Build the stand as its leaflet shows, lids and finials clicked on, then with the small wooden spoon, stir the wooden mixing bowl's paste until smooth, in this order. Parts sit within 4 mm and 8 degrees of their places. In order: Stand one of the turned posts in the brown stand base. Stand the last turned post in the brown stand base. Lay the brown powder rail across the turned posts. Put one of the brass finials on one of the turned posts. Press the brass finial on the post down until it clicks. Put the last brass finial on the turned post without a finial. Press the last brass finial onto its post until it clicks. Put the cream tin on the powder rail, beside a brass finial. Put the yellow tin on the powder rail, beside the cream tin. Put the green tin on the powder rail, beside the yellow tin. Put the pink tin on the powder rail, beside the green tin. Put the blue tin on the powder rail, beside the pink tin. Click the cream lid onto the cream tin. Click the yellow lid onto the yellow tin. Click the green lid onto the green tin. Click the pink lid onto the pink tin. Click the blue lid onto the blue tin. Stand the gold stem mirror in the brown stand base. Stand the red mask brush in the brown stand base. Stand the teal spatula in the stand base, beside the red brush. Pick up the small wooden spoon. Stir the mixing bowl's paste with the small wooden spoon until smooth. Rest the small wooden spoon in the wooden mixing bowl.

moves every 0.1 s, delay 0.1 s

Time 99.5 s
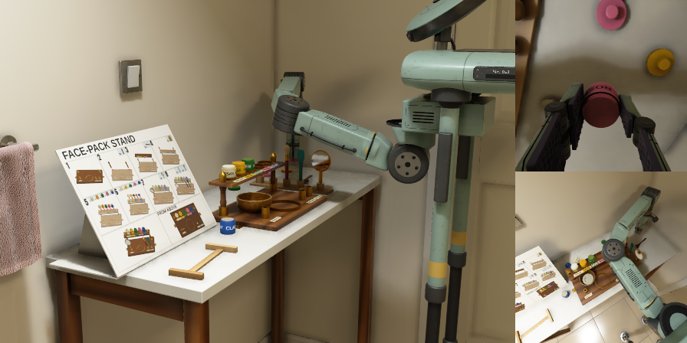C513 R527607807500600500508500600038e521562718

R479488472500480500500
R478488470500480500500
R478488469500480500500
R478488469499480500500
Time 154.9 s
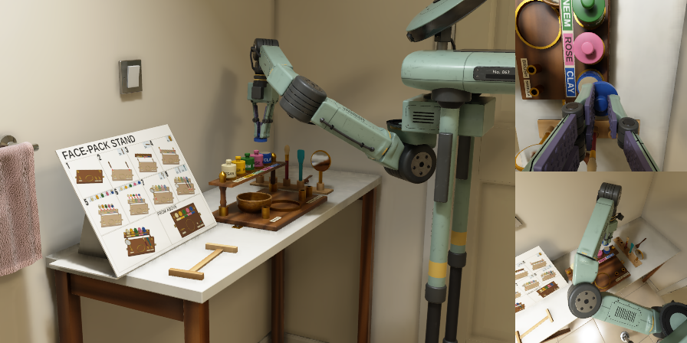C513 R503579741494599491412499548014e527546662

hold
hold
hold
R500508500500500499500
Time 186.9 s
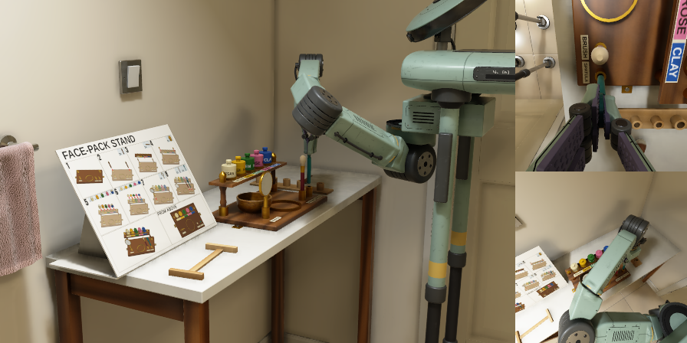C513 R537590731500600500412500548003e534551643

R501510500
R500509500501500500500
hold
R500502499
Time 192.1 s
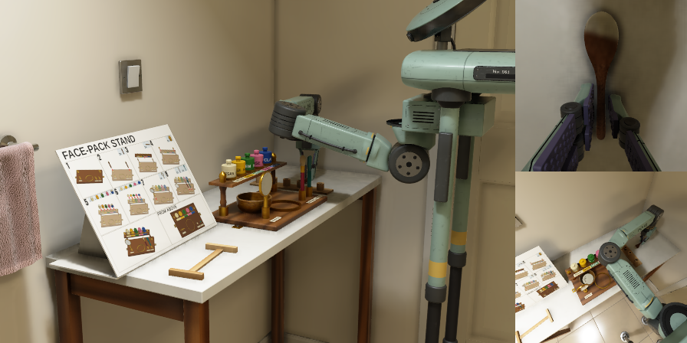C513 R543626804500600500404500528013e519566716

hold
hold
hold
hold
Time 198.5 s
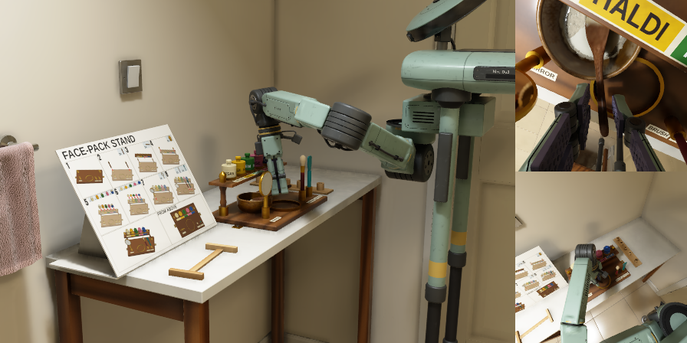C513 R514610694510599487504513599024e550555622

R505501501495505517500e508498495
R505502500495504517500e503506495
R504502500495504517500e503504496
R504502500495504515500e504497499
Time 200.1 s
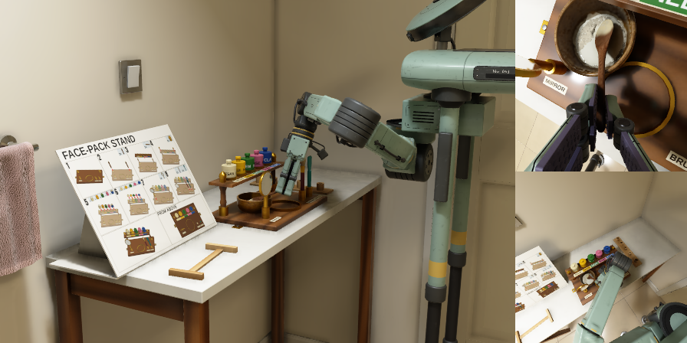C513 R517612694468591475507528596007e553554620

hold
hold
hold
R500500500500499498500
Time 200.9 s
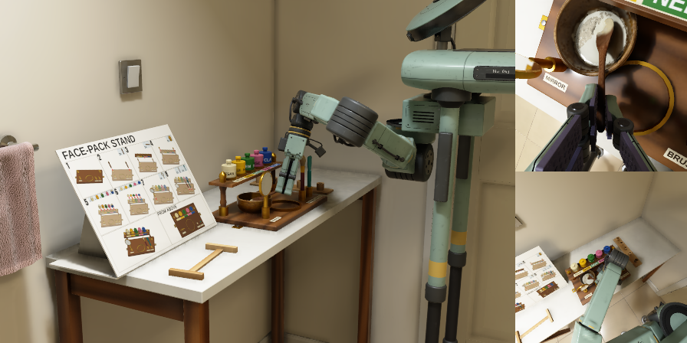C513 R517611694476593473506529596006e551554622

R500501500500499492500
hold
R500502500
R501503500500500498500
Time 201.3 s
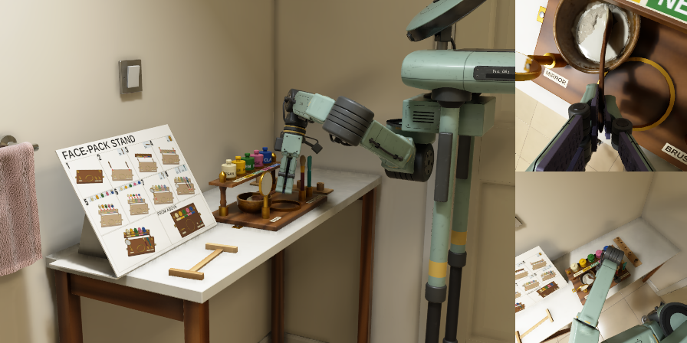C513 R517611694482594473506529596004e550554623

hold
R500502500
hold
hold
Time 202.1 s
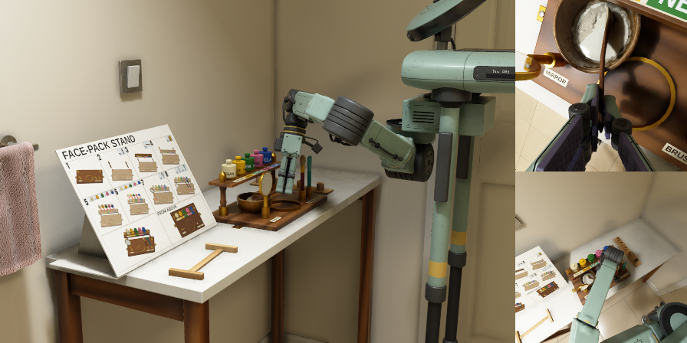C513 R517611694482594472506529596004e550554623

hold
hold
hold
hold
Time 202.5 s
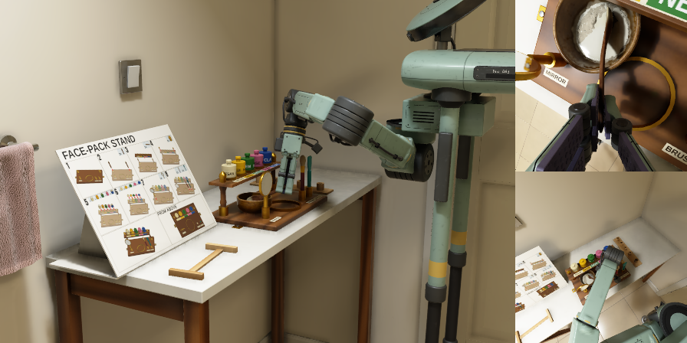C513 R517611694482594472506529596004e550554623

hold
hold
hold
hold
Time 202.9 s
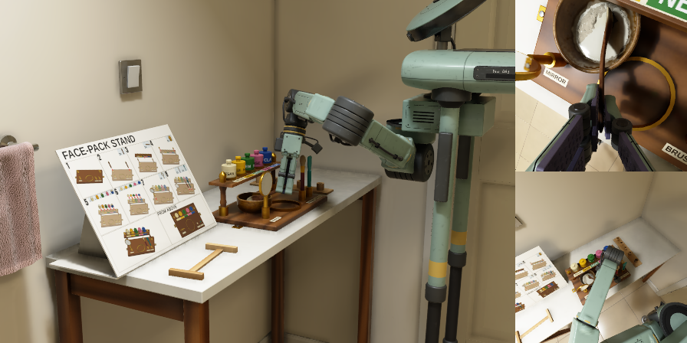C513 R517611694482594472506529596004e550554623

hold
hold
hold
hold
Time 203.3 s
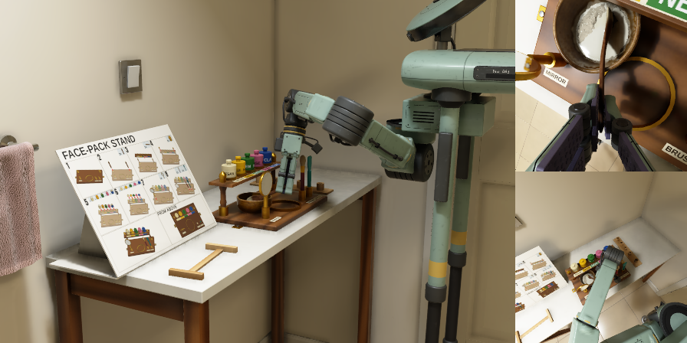C513 R517611694482594472506529596004e550554623

hold
hold
hold
hold
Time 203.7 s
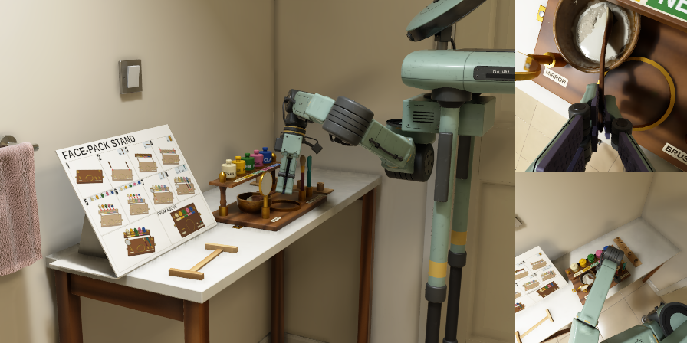C513 R517611694482594472506529596004e550554623

hold
hold
hold
hold
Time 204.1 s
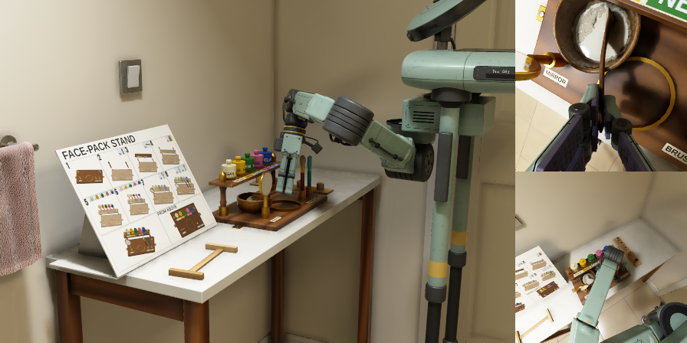C513 R517611694482594472506529596004e550554623

hold
hold
hold
hold
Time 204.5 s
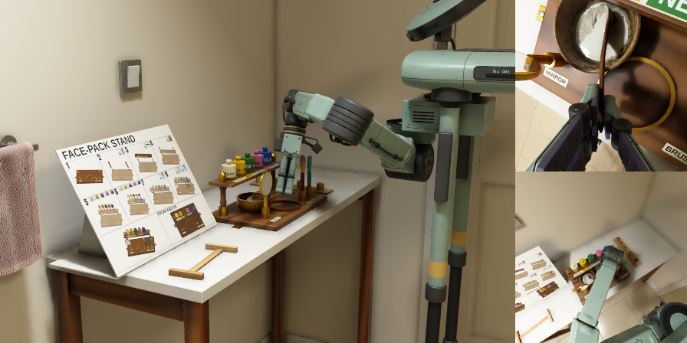C513 R517611694482594473506529596004e550554623

hold
hold
hold
hold
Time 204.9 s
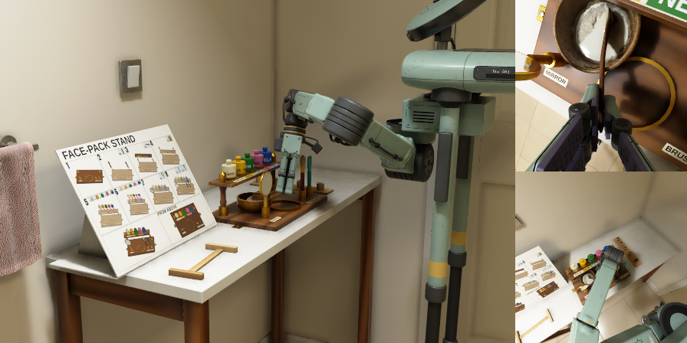C513 R517611694482594473506529596004e550554623

hold
hold
hold
hold
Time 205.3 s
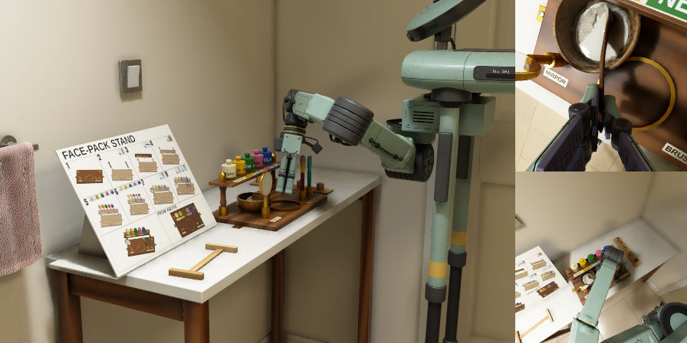C513 R517611694482594473506529596004e550554623

hold
hold
hold
hold
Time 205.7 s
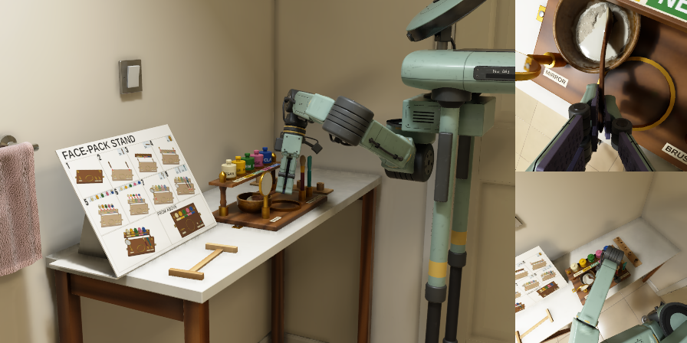C513 R517611694482594473506529596004e550554623

hold
R498498502503495495500
R497493504506489492500
R495490504508486490500
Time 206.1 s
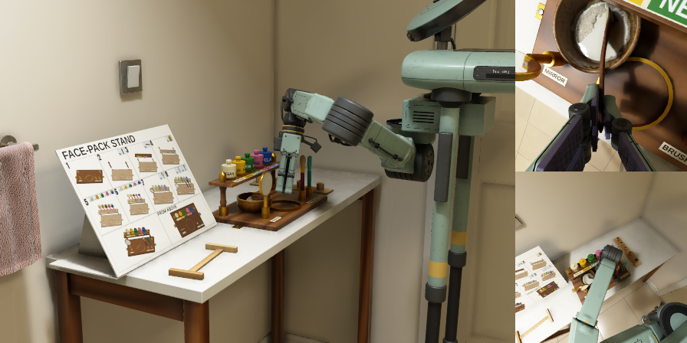C513 R516610695490596475500525597004e549554624

R495490503508487491500
R494490503508486491500
R494491503507486491500
R493491503507486491500
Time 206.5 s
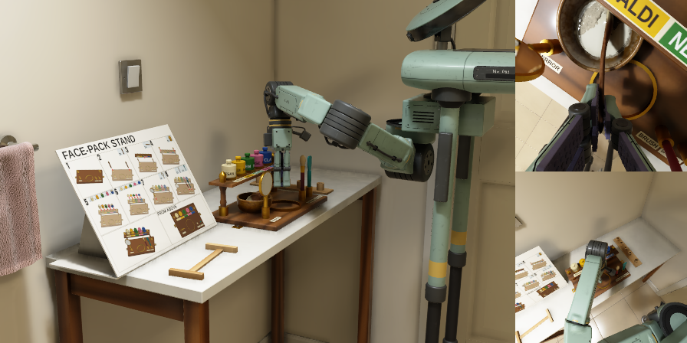C513 R514606696506599486484515598004e548556623

R493491502507487491500
R492491501507486491500
R492493501507486491500
R492493501507486491500
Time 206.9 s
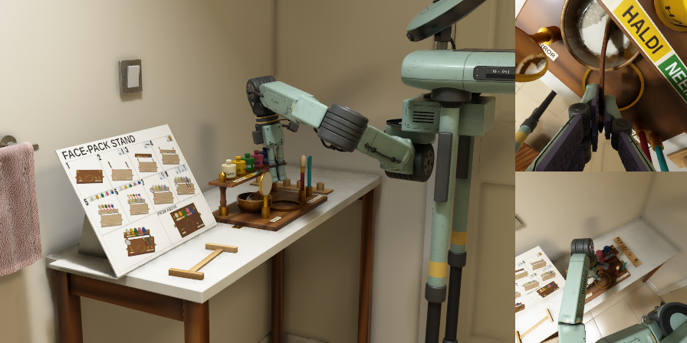C513 R511602697521598498467509594004e547558623

R492494500507487491500
R491494499507487491500
R491495499508488492500e501506497
R493497505512497496500
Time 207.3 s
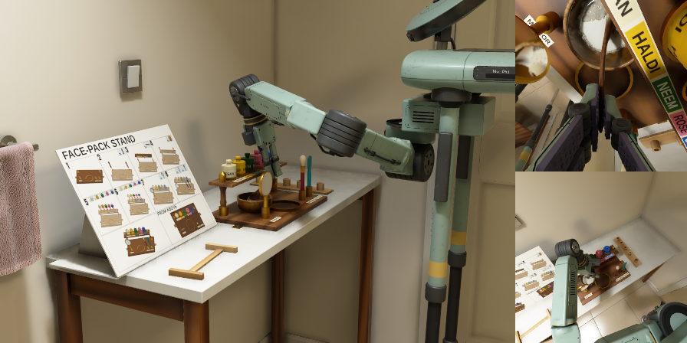C513 R507600697532594513451505587004e546561622

R498499510515505499500
R505497510513507496500
R510495505508503491500
R511494500499497487500
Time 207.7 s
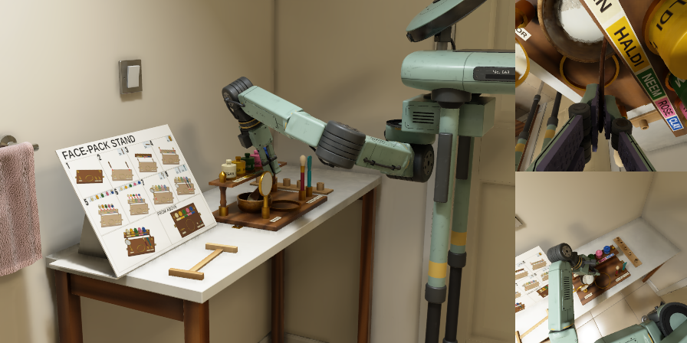C513 R508598700539588527456493589004e545568621

R509496494490492486500
R506499491484489490500
R503502489481489495500
R497505488483493503500e505477506
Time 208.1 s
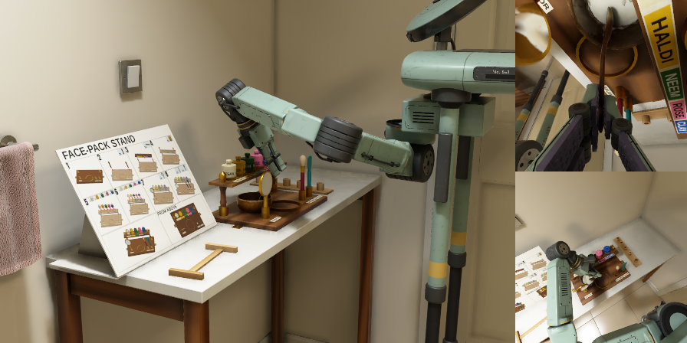C513 R511598697549586517444516581004e544562624

R492507489488498509500e507481503
R488507493495502513500
R487505498501505513500
R488503503505507512500
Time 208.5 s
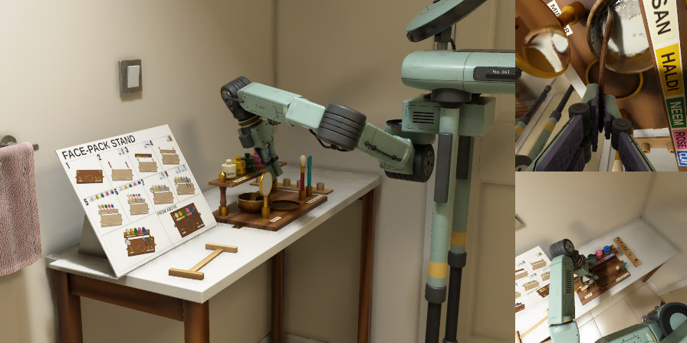C513 R507600694535593508443515580004e546557624

R490502506508508510500
R494500510511509507500
R498499512512509503500
R503498512512508499500
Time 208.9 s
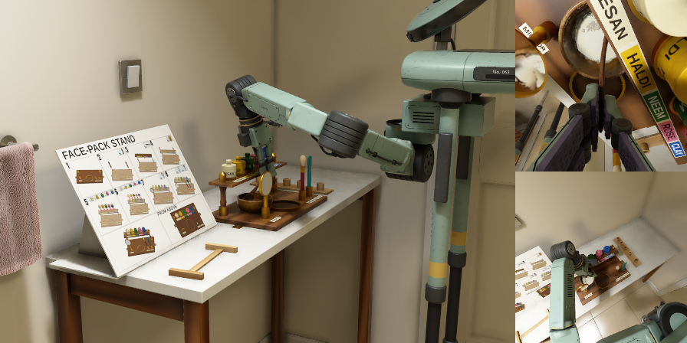C513 R504600697527595517452498588004e547563621

R507496510512506495500
R511494506509503490500
R514493502505500486500
R513494498497496485500
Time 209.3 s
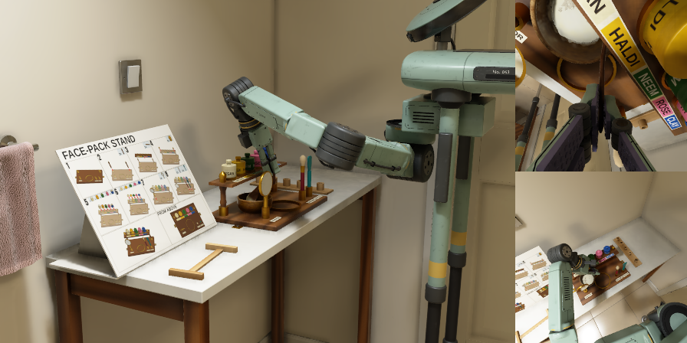C513 R508598700539588527456492589004e545568621

R510496494489492486500e497484508
R506499491484489490500
R502502488481489495500
R496506488484493503500
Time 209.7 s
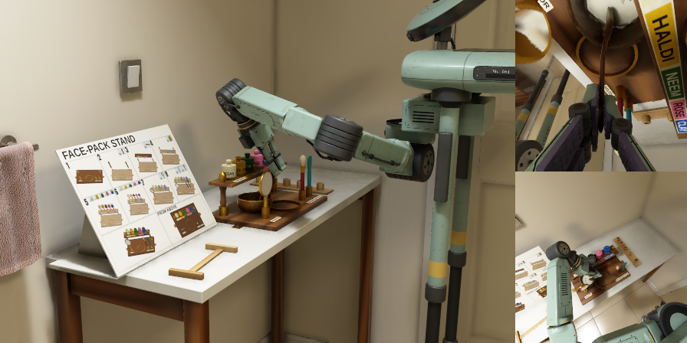C513 R511598697549586517444516581004e544561624

R492506489488498510500
R489506493495502513500
R487505498501505513500
R488504503506507511500
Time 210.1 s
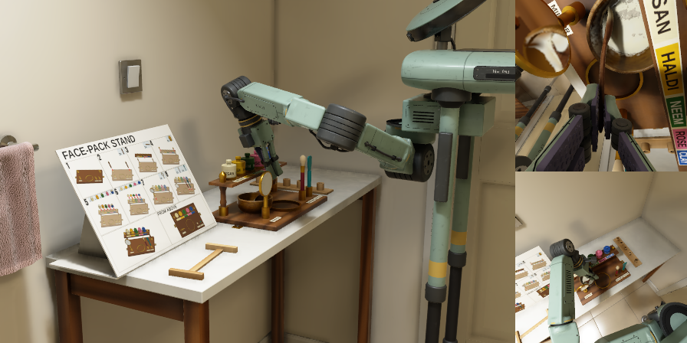C513 R507600694535593508442515580004e546558624

R490502507508508510500e503508494
R494500510510509507500e502510494
R498499512512509503500
R503498511512507498500
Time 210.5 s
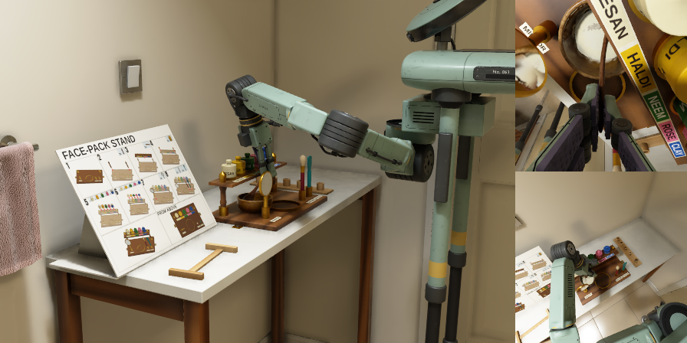C513 R504600697527595517452498588004e547562621

R507496509510505495500
R506497505506503496500
R503499502
hold
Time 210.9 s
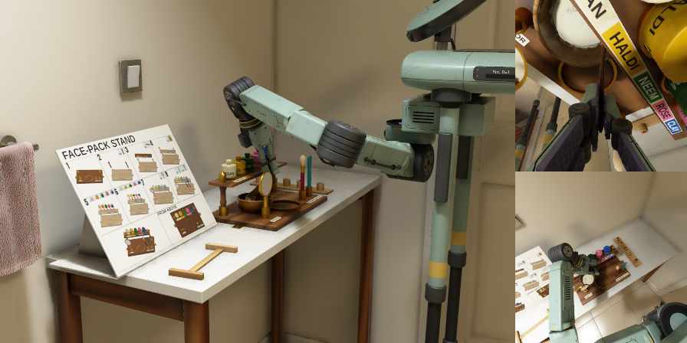C513 R506599700533591525456491589004e546567621

hold
R497501496495497502500
R495503492491495503500
R497502490490494502500
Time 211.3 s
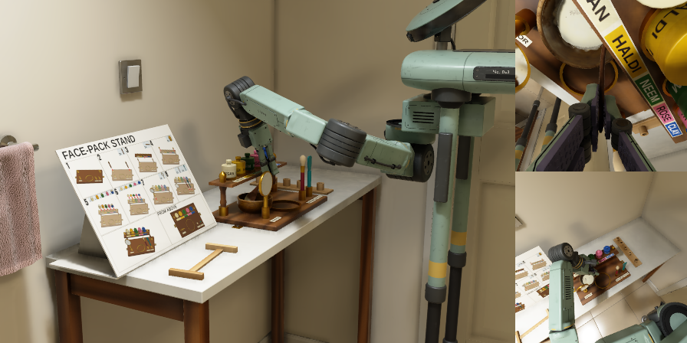C513 R505600698530593520453496588004e546564621

R500502490490493500500
R503500492490493497500
R506499494492494494500
R508498497495494492500
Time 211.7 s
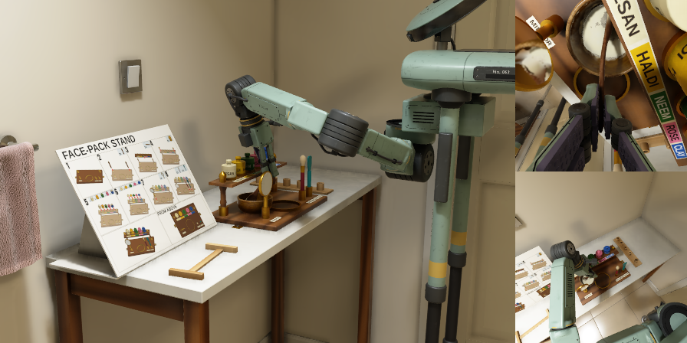C513 R506600695532594511445509583004e547559623

R509497499497495491500
R509495503501498490500
R508494507506501491500e496505501
R504496509510504495500
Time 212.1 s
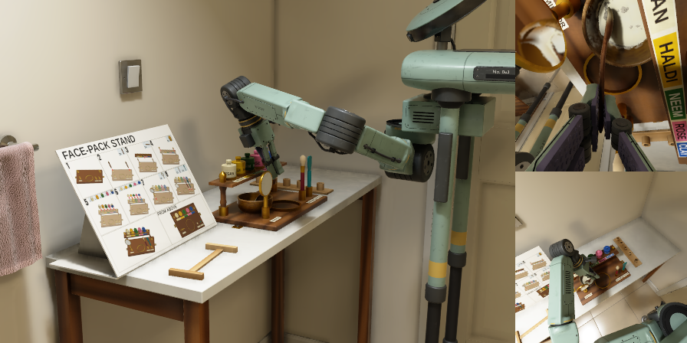C513 R510598696544589513444516581004e545560624

R500497509513506500500
R497500507512507505500
R495502505509507508500
R493503502504505509500
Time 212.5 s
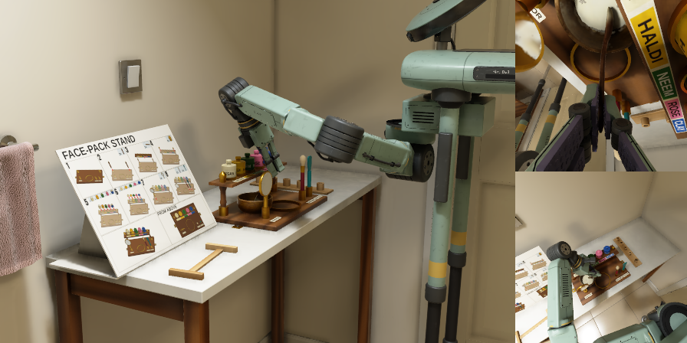C513 R509598699541588523452500588004e545565622

R491504500500502509500
R493504496496498507500
R495503494493496505500
R498502494493496502500
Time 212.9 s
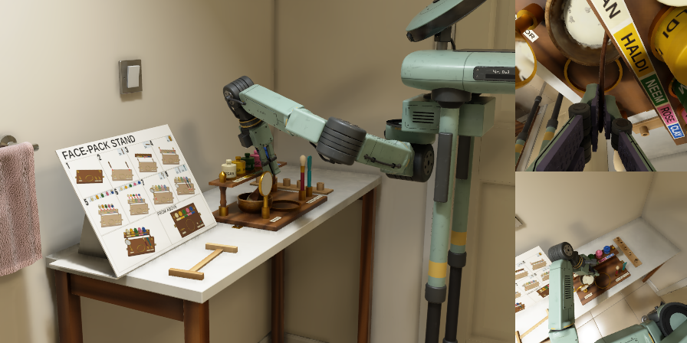C513 R506600698532593519451499587004e546564621

R501501495493496499500
R503500496495496497500
R503499498496497496500
R504498499498498496500
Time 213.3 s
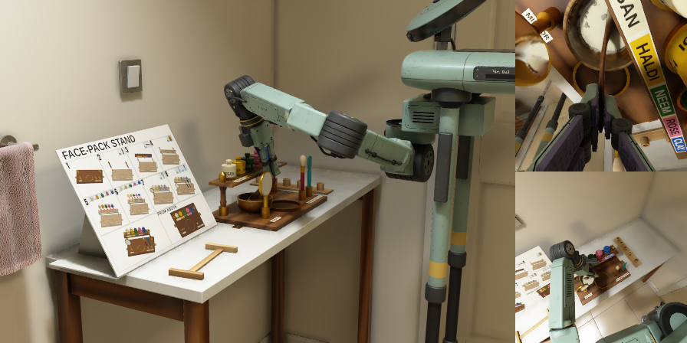C513 R507600696534593514447507584004e546561622

R504498501500499496500
R503498502502500497500
R502499502503501497500e500501500
R501499503503502499500
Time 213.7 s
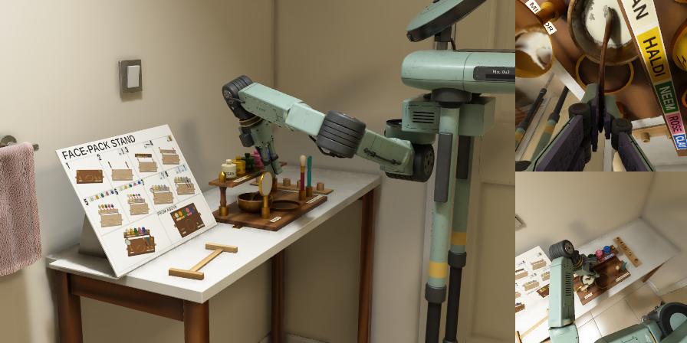C513 R508599697538591516447508584004e546561623

R501499503504502500500
R500499503504502501500
R498500502504502502500
R497501501502502503500
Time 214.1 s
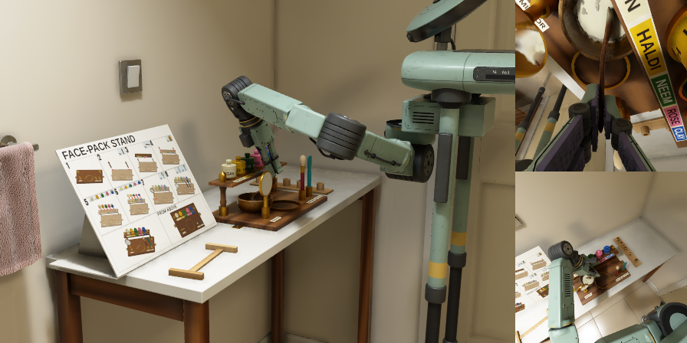C513 R508599698538591519449503586004e546563622

R497502500501502504500
R496502499499501504500
R496502498498499504500
R497502497496498502500
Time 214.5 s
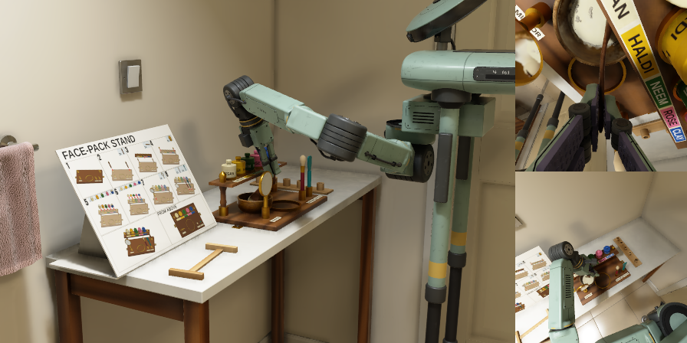C513 R507599698533593518450501587004e546563622

R498502495495497501500
R501501495494496499500
R503500495494495497500
R505498497495495494500
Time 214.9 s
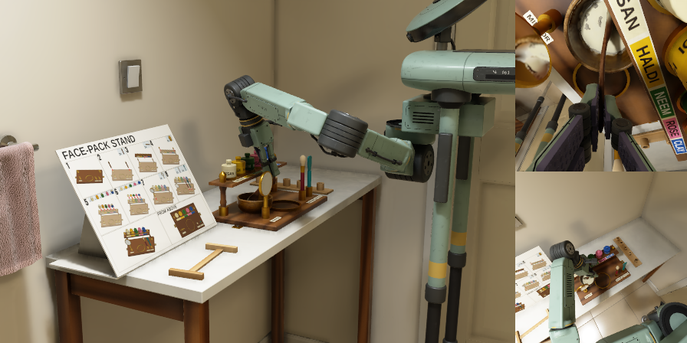C513 R507600696533593513446508584004e547560622

R507497499497496493500
R507496502500498492500
R507496504504500492500
R504497507508503495500
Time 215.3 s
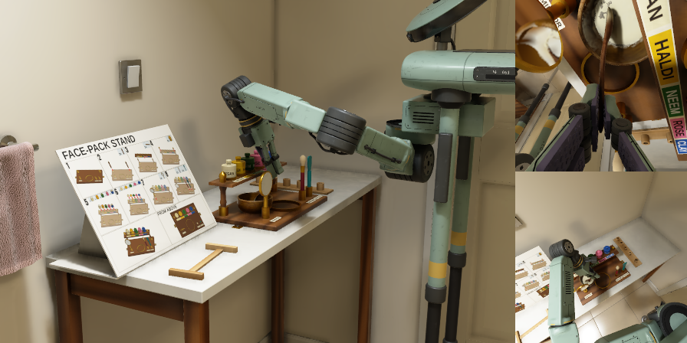C513 R510598696543589514444514582004e545560624

R501498508511506499500
R498499508512508504500
R495501506511507507500e503511493
R493503503506505510500
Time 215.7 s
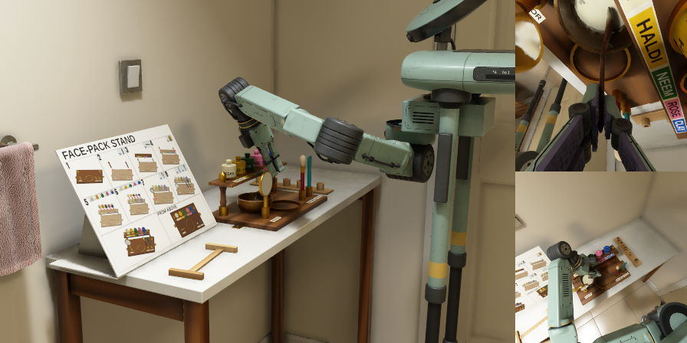C513 R509598699541588523452499588004e545566622

R491505501502503510500
R494503500500501507500
hold
R499500500
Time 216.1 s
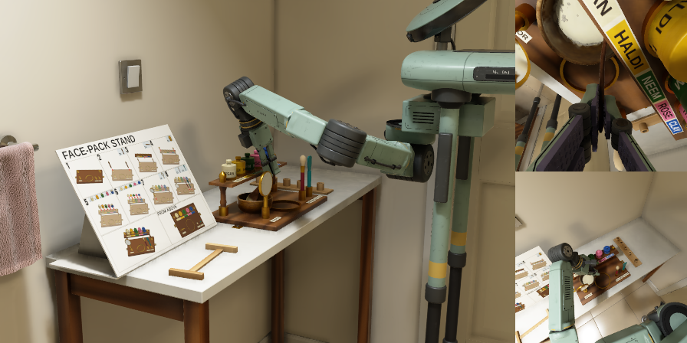C513 R507599699533591524455493589004e546566621

hold
hold
R498500498498500502500
R493501496495498505500
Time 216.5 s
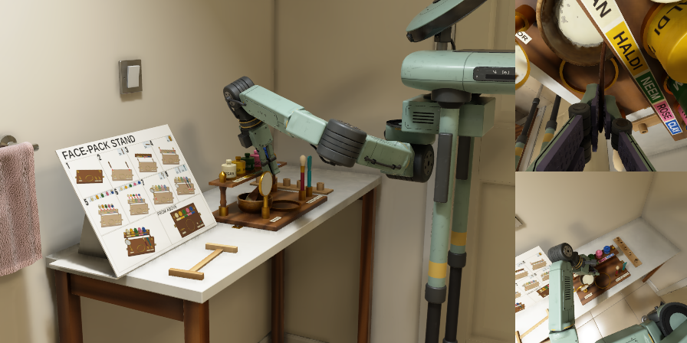C513 R506599699532592523455493589004e546566621

R492501492491496505500
R494502489489493503500
R500501488488492499500
R506500488488491494500
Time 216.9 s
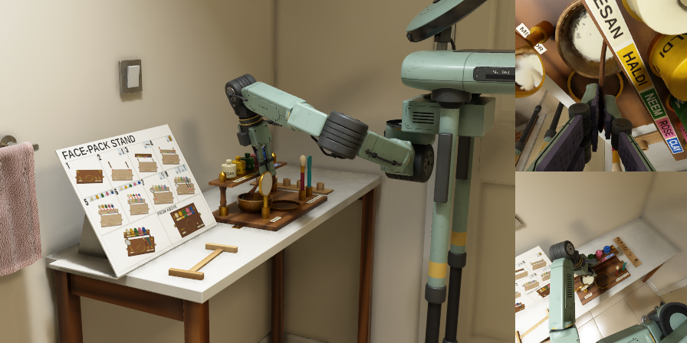C513 R504600695527595513447504585004e547560622

R511498492490491490500
R514496497494491487500
R514494503500494486500
R513492508505498485500
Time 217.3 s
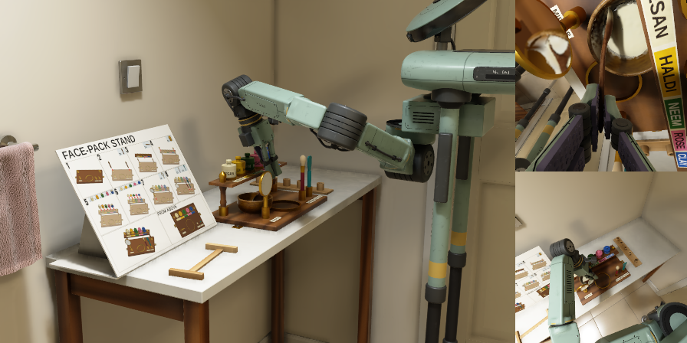C513 R509598694541591508440520577004e546557624

R509493512512503489500e493513499
R504494514519508496500e496520494
R498497512521511505500
R493501511519512511500
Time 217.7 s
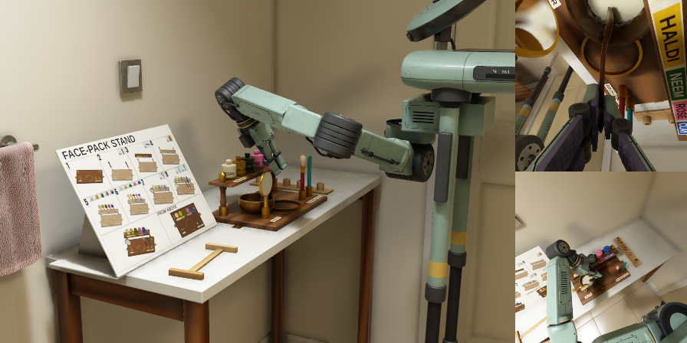C513 R511596699549584523449506586004e544564623

R489505508512510515500
R486508504504506517500
R485508498496500515500
R487506492491495511500
